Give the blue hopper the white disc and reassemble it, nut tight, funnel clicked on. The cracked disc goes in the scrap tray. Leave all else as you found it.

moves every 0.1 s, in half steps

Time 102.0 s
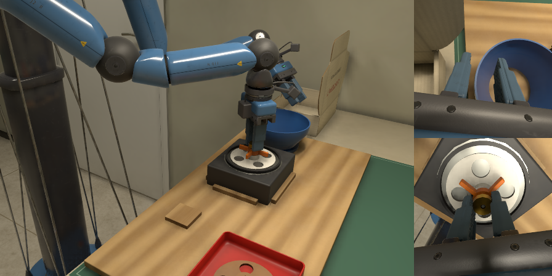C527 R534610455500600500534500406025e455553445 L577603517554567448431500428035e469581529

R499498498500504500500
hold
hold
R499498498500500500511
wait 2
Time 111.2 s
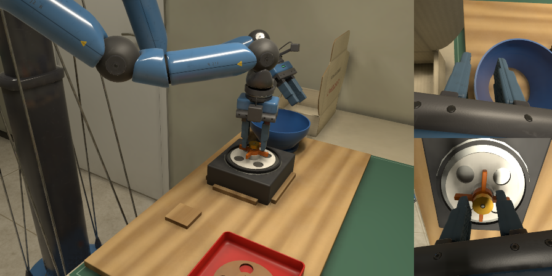C527 R534610455500600500598500480036e455552445 L577603517554567448431500428035e469581529

R500500500500394500500
R500500500500394500500
R498500501500394500500
R498498501500394500500
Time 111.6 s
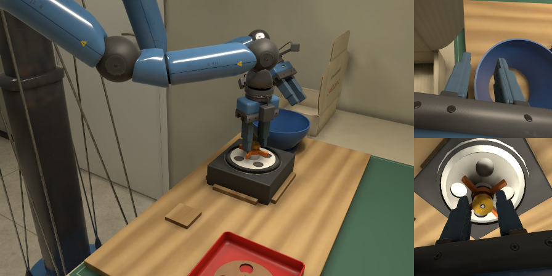C527 R534610455500600500582500557036e455552445 L577603517554567448431500428035e469581529

R500500500500394500500
R500500500500394500500
R499500498500394500500
R499498498500394500500
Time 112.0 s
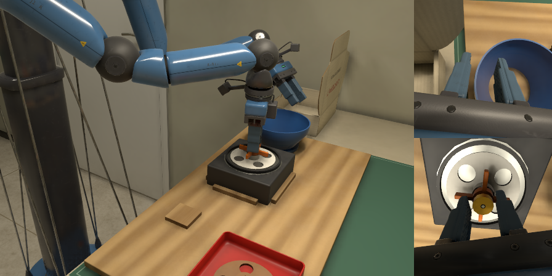C527 R534610455500600500515500599036e455553445 L577603517554567448431500428035e469581529

R500498500500394500500
R500500500500394500500
R498500501500394500500
R498500501500394500500
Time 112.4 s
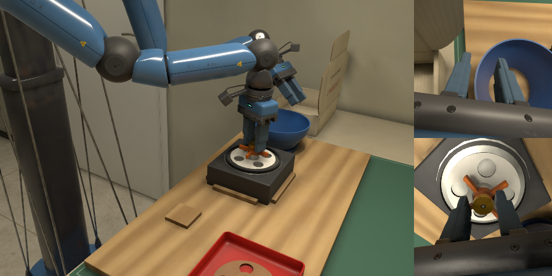C527 R534610455500600500439500580036e455553445 L577603517554567448431500428035e469581529

R500500500500396500500
R500500500500394500500
R500498500500394500500
R500498500500394500500
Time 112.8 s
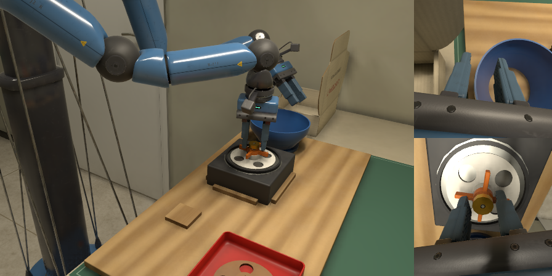C527 R534610455500600500401500512036e455552445 L577603517554567448431500428035e469581529

R500500500499394498500
R500500500499394498500
R498500501500394500500
R500498500500402500500
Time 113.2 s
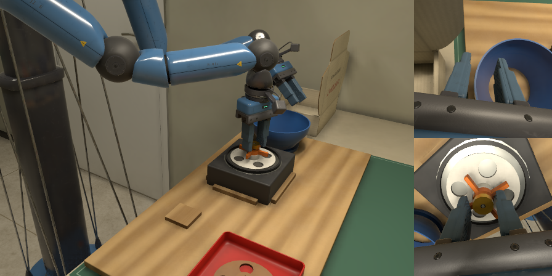C527 R534610455500600500422500437036e455553445 L577603517554567448431500428035e469581529

R499498498500438500500
hold
hold
hold
R500500500500500500463
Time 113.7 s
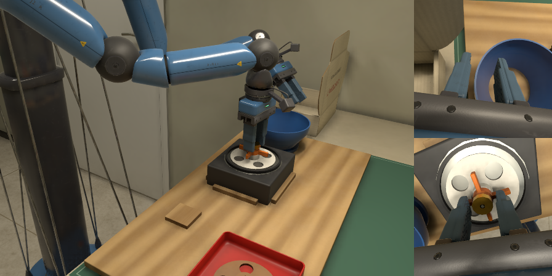C527 R534610455500600500435500424036e455553445 L577603517554567448431500428035e469581529

hold
hold
hold
hold
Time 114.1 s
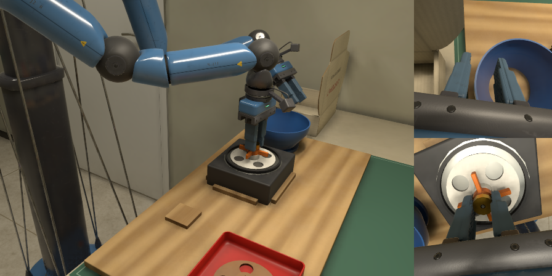C527 R534610455500600500435500424025e455552445 L577603517554567448431500428035e469581529

hold
R498500501500524500500 L498512504500494500500
R498500501500568500500 L496536509500486500500
R500500500500596500500 L495550510500486500500
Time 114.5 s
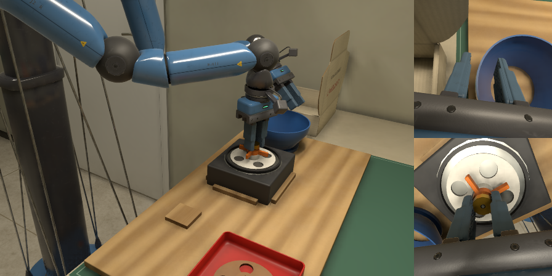C527 R534610455500600500414500450025e455553445 L576608518557567452435500424035e467582529

R500500500500604500500 L497548507500492500500
R500500500500606500500 L498536504500496500500
R500500500500608500500 L501516502
R500500500500608500500
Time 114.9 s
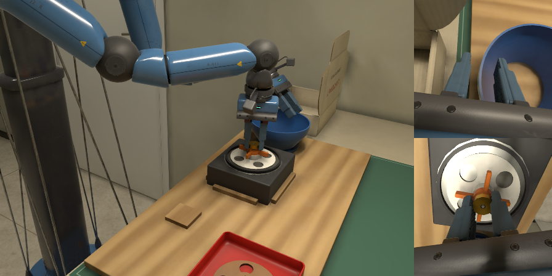C527 R534610455500600500404500528025e455552445 L576614519558567453437500422035e464583528

R500500500500606500500
R500500500500606500500
R500500500500606500500 L500500500
R500500500500606500500
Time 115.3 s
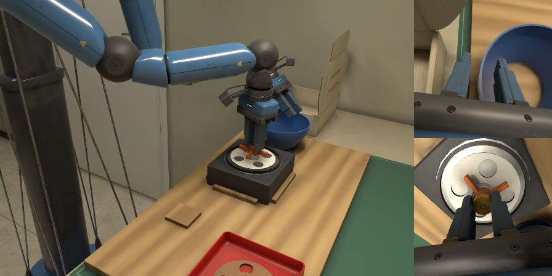C527 R534610455500600500453500588025e455553445 L576614519558567454437500422035e464583528

R500500500500608500500
R500500500500608500500
R500500500500606500500
R500500500500606500500
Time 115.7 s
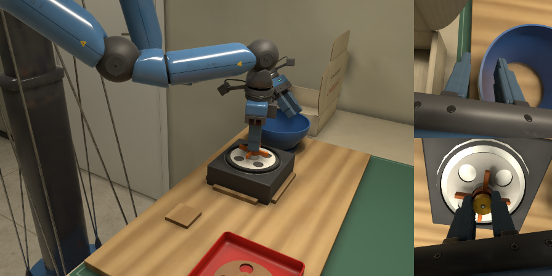C527 R534610455500600500522500598025e455552445 L576615519558567454437500422035e464583528

R500500500500606500500
R500500500500606500500
R500500500500608500500
R500500500500608500500
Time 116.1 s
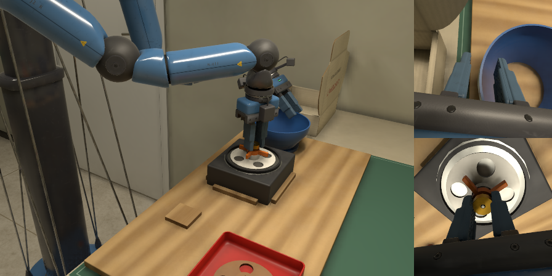C527 R534610455500600500591500542025e455552445 L576615519558567454437500422035e464583528

R500500500500606500500
R500500500500606500500
R499500498500606500500
R499500498500582500500
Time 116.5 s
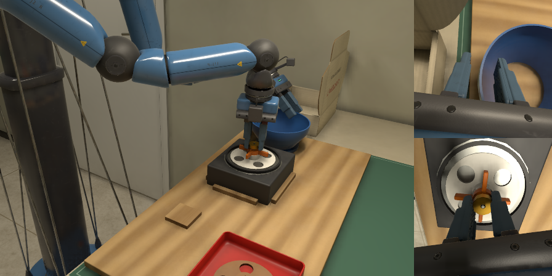C527 R534610455500600500594500467025e455552445 L576615519558567454437500422035e464583528

R499500498500540500500
R499500498500512500500
hold
hold
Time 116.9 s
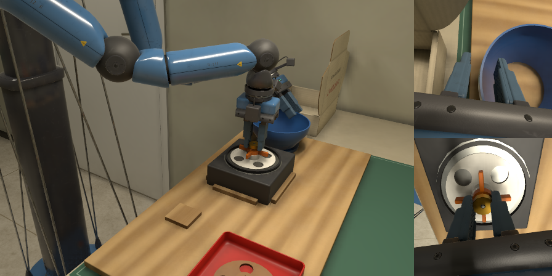C527 R534610455500600500591500458025e455552445 L576615519558567453437500422035e464583528

R500500500500524500500
R500500500500542500500
R499500498500532500500
hold
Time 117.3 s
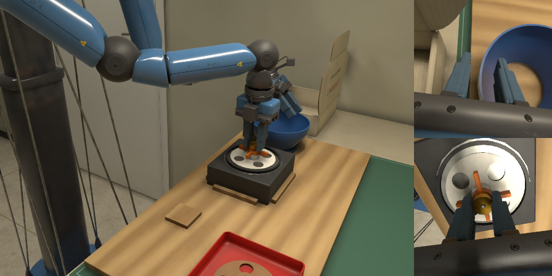C527 R534610455500600500582500443026e455552445 L576614519558567454437500422035e464583528

hold
R500500500500506500519 L500498500500500500465
hold
hold
hold
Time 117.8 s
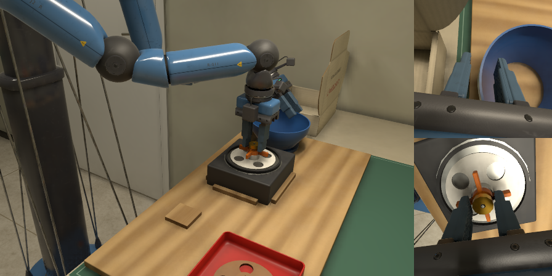C527 R534610455500600500581500441040e455552445 L576614519558567453437500422032e465583528

hold
hold
hold
hold
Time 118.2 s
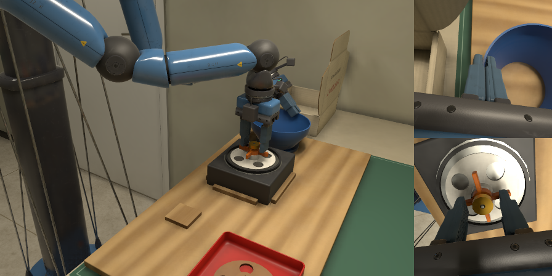C527 R534610455500600500580500440045e455552445 L576614519558567454437500422005e465583528

R497494499 L497494499
R496468500502500499500 L497468499498506501500
R493444500504498495500 L498438497498514501500
R478448499514498489500 L498414497500520500500
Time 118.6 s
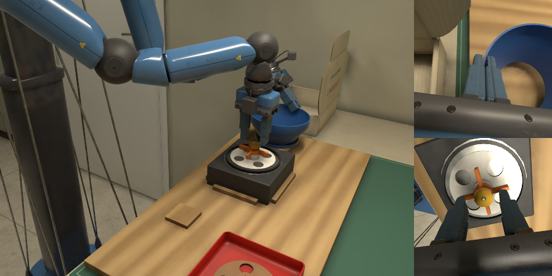C527 R534604455502600502580500441045e454554445 L576608518555567451434500425005e467582529

R461464498525498483500 L494404494500524500500
R451476497528498481500 L491402477498528501500
R451480497528498481500 L486412457498530501500
R451482497528498481500 L478436434500530500500
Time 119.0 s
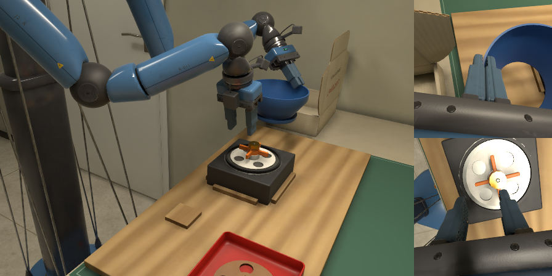C527 R524597455516597521581499442045e440567439 L574588514544567441420500440005e476579531

R453482496530498480500 L474462415500528500500
R454480498531498481500 L472484405498526501500
R454480498531498481500 L470494401498526501500
R452480499528498481500 L470498401498524501500
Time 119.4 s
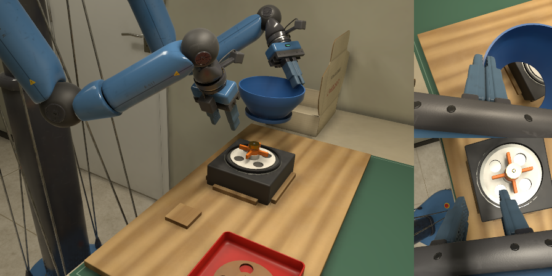C527 R514593454529586542582500443045e424576434 L568583494531567433409500458005e478579527

R452478499528498481500 L469498404498524501500
R454478498531498481500 L469498404498524501500
R454478498529498482500 L469498404498524501500
R460480496523500484500 L469498404498524501500
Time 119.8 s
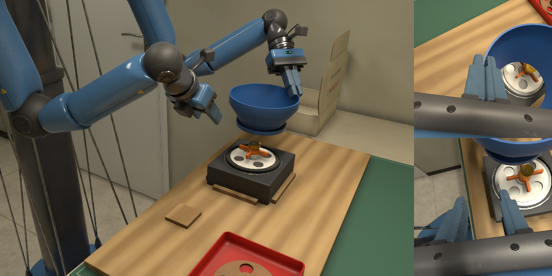C527 R504588454540570559583500444045e409581432 L561583472518567428403500475005e479579521

R470484497518500487500 L472500407500522500500
R484492500512498493500 L477514425500518500500
R496498500 L484530447498514501500
L492540475498508501500
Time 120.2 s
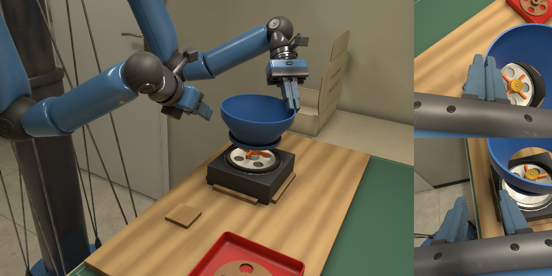C527 R500586453544561565583500444045e403582432 L556586455508567426401500489005e480578517

L497542495
L498526501
hold
hold
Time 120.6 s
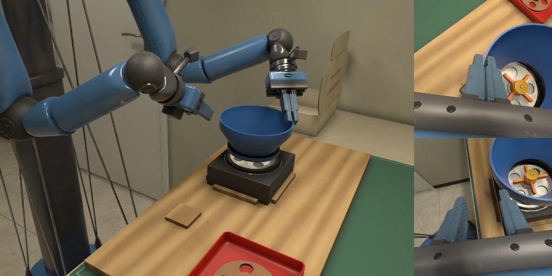C527 R500586454544562565583500444045e403582432 L556592454507567426400500490005e478579517

hold
hold
hold
L501498502
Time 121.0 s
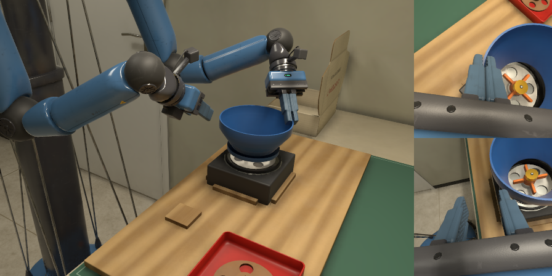C527 R500586453544562565583500444045e403582432 L556592454507567426400500490005e478579517

hold
hold
hold
R513502502500500500460 L500516500500502500500
R528504504500500500460 L500530500499504498500
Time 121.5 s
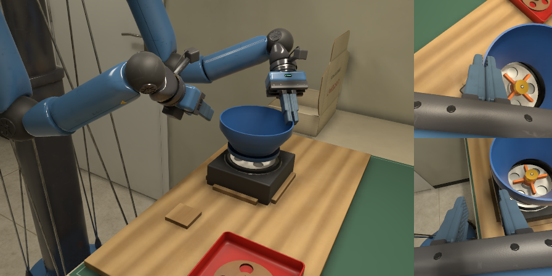C527 R501586454544562565583500444045e404582432 L556594454507567426400500491005e478579517

R543504504500502500460 L500532500
R549506503 L501522502500500500500
R543512504 L498512501
R534518505500500500467
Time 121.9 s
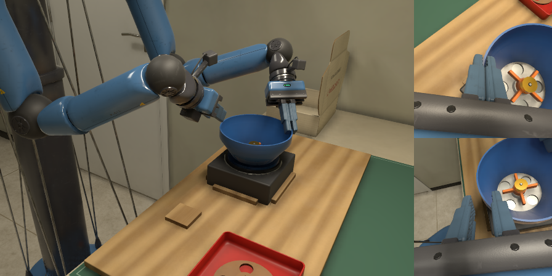C527 R510588454545562565582500443026e411580431 L556599454507567426400501492005e477579517

R518520503
R506520499
R499512498
R500504500
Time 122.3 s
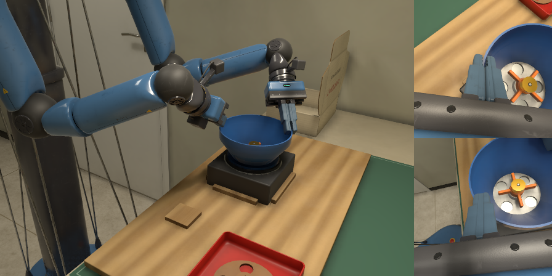C527 R513592455544562565583500444000e412580431 L556599454507567426400502492005e477579517

hold
hold
hold
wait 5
R497508499 L497500499
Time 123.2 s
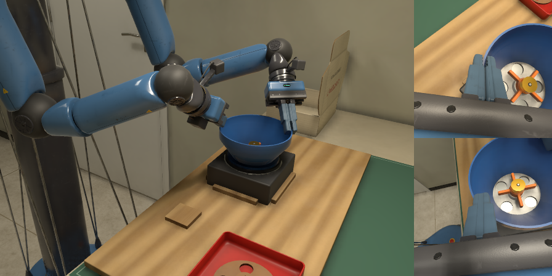C527 R513592455544562565582500443000e412580431 L556599454507567426400502492005e477579517

R497516499
R500516500 L497504499
R500512500 L497510499
R500512500 L497514499
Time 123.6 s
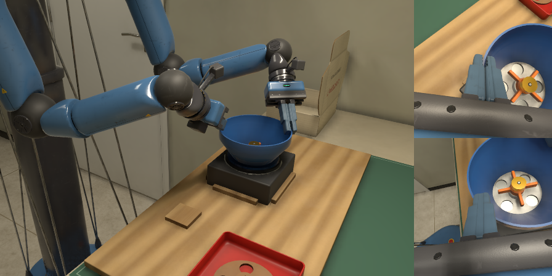C527 R513595455545561565583500444000e412580431 L556599454507566426400502492005e477579517

R500518500 L499518498
R500522500 L499522498
R500524500 L499526498
hold
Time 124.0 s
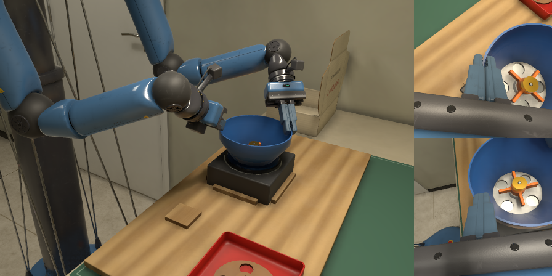C527 R513595455546560566582499443000e411580431 L556599454508566425400503492005e477579517

R502522499
R502514499 L497516499
R502506499 L497508499
R504496500 L497504499
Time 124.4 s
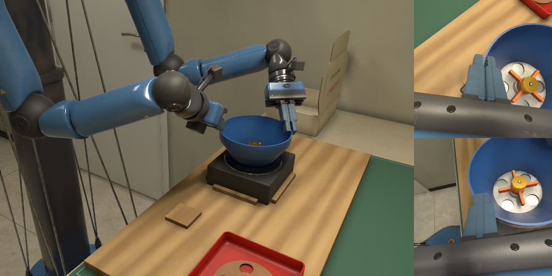C527 R513595455545561565583500444000e411581431 L556599454508566425400502492005e477579517

R500484500 L497500499
R493474500 L497498499
R481472500 L497496499
R477474497
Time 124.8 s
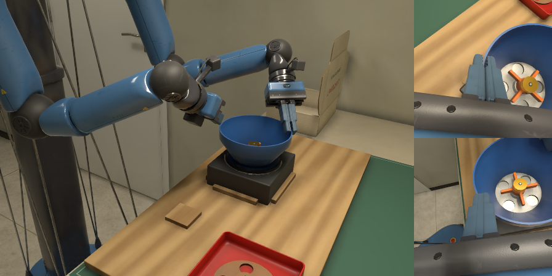C527 R511590455544562565582500443000e411581431 L556599454507566426400502492005e476579517

R477476497
R485484498
hold
hold
hold
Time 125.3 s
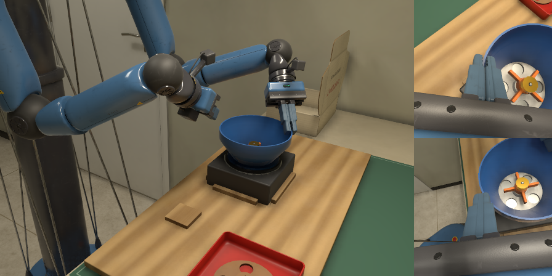C527 R508587454544562565582500443000e410581431 L556599454507566426400502492005e476579517

R498500501500500500540 L497498499500500500535
R498500501500500500540
R498500501500500500540 L497498499501500502500
R498498501500500500540
R499498498500500500540
R499500498500500500540
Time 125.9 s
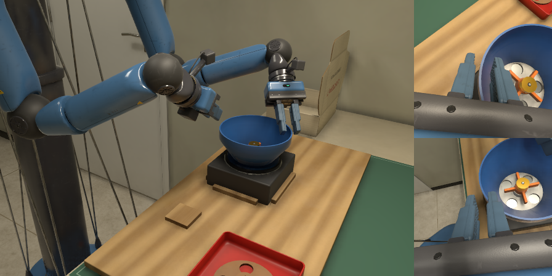C527 R508587454544562565582500443023e410581431 L556599454507567426400501492032e477579517

R500500500500500500540
R500500500500500500532
hold
hold
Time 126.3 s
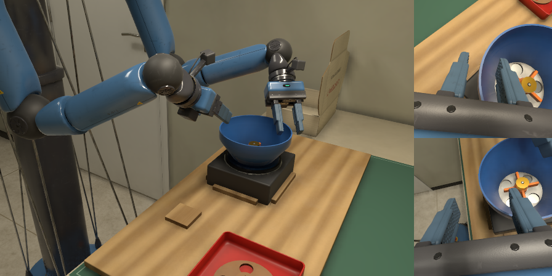C527 R508587454544562565582500443070e410581431 L556599454507567426400501492040e477579517

R491496489 L500482500
R476488468 L500450500
R463482447 L497434518
R455478434 L494438551
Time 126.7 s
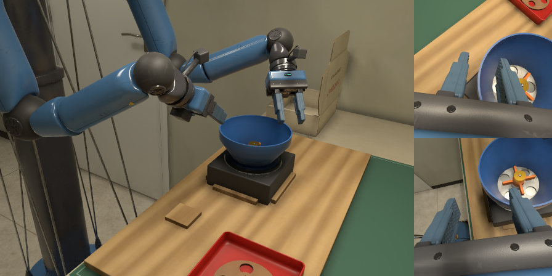C527 R504585448544562565582500443070e407581430 L556590456507567426400501492040e479579517

R457478437 L491452578
R463482447 L490468595
R475488466 L491482592
R489494486 L492488580
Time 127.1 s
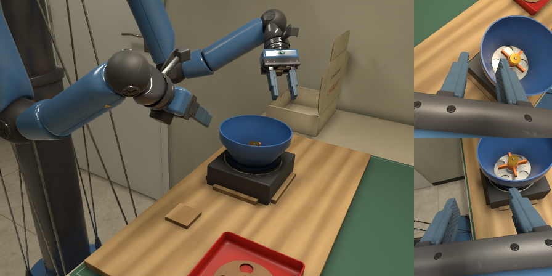C527 R496581436545562565582500443070e405582428 L554583474507567426400502491040e478579523

L496492554
L497496523
hold
hold
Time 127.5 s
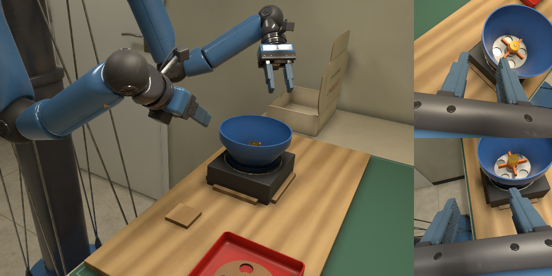C527 R496581436544562565582500443070e405582428 L553581481507567426400501492040e478579525

L500500500
hold
L501500502
L501500502
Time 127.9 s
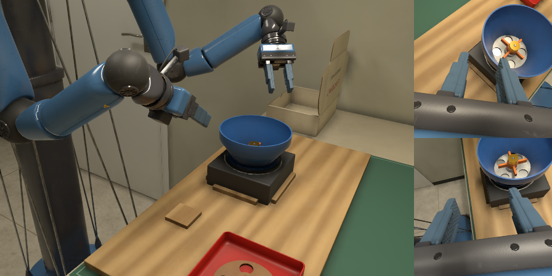C527 R496581436544562565582500443070e405582428 L553582481507567426400501492040e478579525

hold
hold
hold
hold
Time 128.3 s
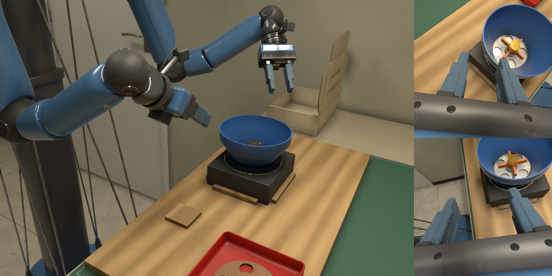C527 R496581436544562565582500443070e405582428 L553582481507567426400501492040e478579525

hold
hold
R500500500
hold
